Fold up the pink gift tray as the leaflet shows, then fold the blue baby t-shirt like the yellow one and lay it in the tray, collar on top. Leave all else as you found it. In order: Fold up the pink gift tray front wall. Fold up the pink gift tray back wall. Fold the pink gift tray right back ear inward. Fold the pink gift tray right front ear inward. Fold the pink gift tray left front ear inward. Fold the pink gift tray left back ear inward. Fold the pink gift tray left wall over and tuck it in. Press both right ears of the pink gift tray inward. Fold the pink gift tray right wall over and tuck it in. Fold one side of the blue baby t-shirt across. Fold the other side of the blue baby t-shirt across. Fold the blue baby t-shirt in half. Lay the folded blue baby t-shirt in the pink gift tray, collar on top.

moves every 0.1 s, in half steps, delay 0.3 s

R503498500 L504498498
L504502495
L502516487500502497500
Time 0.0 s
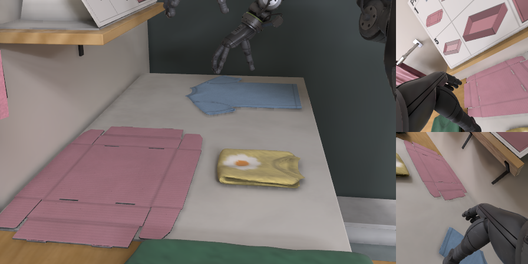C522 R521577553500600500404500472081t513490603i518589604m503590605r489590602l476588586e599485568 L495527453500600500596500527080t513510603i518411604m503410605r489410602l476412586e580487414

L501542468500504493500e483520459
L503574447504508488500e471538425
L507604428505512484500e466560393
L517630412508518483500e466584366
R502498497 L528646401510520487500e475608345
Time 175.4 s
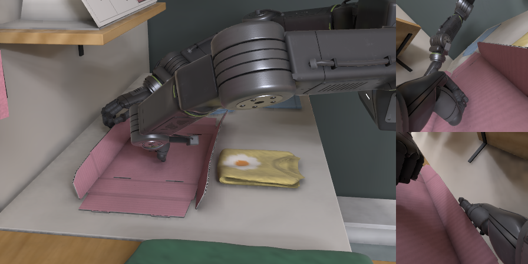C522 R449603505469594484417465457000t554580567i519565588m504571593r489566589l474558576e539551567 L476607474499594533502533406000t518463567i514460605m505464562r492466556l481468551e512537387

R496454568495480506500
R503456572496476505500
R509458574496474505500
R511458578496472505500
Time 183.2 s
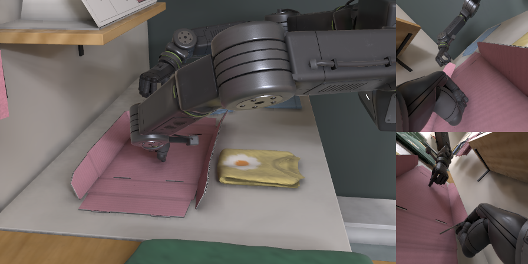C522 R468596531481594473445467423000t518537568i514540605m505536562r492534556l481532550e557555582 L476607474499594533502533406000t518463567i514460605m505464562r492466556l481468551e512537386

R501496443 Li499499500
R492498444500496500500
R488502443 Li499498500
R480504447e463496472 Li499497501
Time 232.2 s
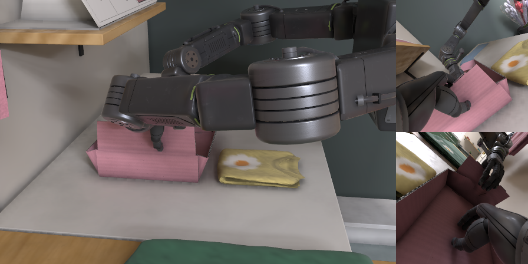C522 R480606489497600494465494407026t513521604i518559605m504559605r489559602l477560592e539550566 L476589450505591541487541410046t515469603i517410604m503410605r489410602l477412586e523542367

Rt499493501 L492494441522494497500t501495499
L492496441517492498500t501495498
L490498440514492498500
L492498441511492498500
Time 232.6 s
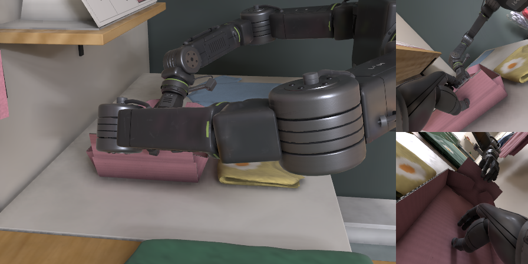C522 R480606489497600494465494407026t513520604i518559605m504559605r489559602l477560592e539550566 L475588441505585553491553416041t516464602i517410604m503410605r489410602l477412586e528547362

L490498440511492498500
L492502438508492499500
L490506437506492499500
L491514446504492501500
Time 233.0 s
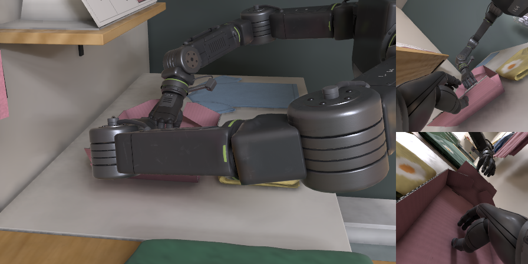C522 R480606489497600494465494407026t513520604i518559605m504559605r489559602l477560592e539550566 L473588432503581559495559419038t516461601i517410604m503410605r489410602l477412586e533549358

L494520458
L497516475
L498510489
hold
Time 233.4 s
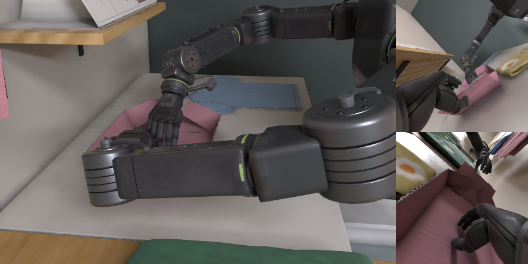C522 R480606489497600494465494407026t513520604i518559605m504559605r489559602l477560592e539550566 L471590422501579562499562421038t516461600i517410604m503410605r489410602l477412586e535550356

hold
hold
hold
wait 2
Rt500493501
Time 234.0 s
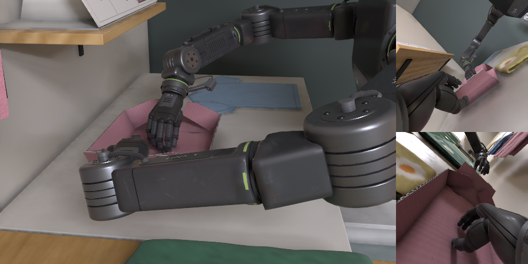C522 R480606489497600494465494407026t513520604i518559605m504559605r489559602l477560592e539550566 L471591421500579561499561421038t516461600i517410604m503410605r489410602l477412586e536551356

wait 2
L499522502500504500500
L500542503500506500500
L506542512500510500500
L513528522500512500500
L514512528500514500500
L510504533498512499500
L504496531500510500500
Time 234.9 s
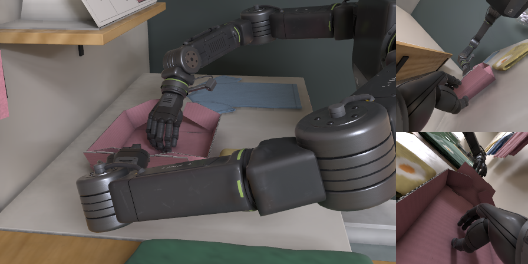C522 R480606489497600494465494407026t513520604i518559605m504559605r489559602l477560592e539550566 L471596421503579562496562421038t516461600i517410604m503410605r489410602l477412586e533553358

L503490532501510498500
L501486531503508500500
L503484530506506499500
Rt499493501 L504484531506504499500
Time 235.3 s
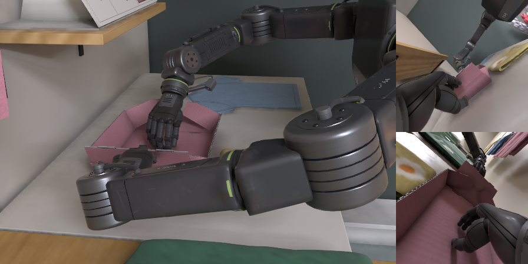C522 R480606489497600494465494407026t513520604i518559605m504559605r489559602l477560592e539550566 L473597426507579561491562422038t516461600i517410604m503410605r489410602l477412586e531554360

L506486532506502499500
L506488532506500499500e492498507
L506490532506500499500e492496507
L505494534506500499500
